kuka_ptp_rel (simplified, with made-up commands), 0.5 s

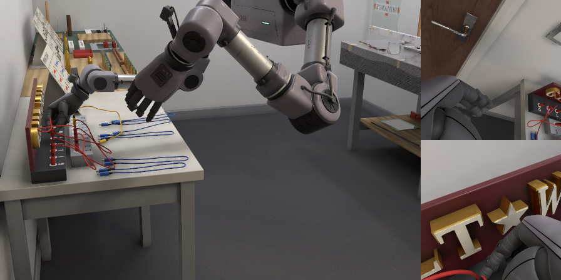R joints 13 20 83 17 -53 69, 602 -400 88, 41 51 -75, 59 -78 -21, 0, tips 11 36 125, 21 57 126, 5 45 65, -12 42 57, -28 40 52. L joints 29 38 112 84 -100 69, 498 250 369, -33 -83 -46, -84 2 55, 96, tips 15 12 123, 26 -105 124, 5 -106 125, -16 -106 122, -40 -102 103. Torso joints 586. Base. Camera 905 1316 648, -43 -84 -34, -89 46 0

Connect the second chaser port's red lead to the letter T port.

R: PTP_REL {A1 0.00, A2 0.07, A3 -1.54, A4 1.59, A5 1.90, A6 -0.21}
R: SET_thumb({thumb_x 0.2, thumb_y -3.6, thumb_z 1.2})
R: SET_index({index_x 0.0, index_y 2.7, index_z 1.6})
R: SET_middle({middle_x 0.0, middle_y -1.0, middle_z 2.3})
R: SET_ring({ring_x -0.1, ring_y -1.0, ring_z 2.1})
R: SET_little({little_x -0.2, little_y -1.1, little_z 2.3})
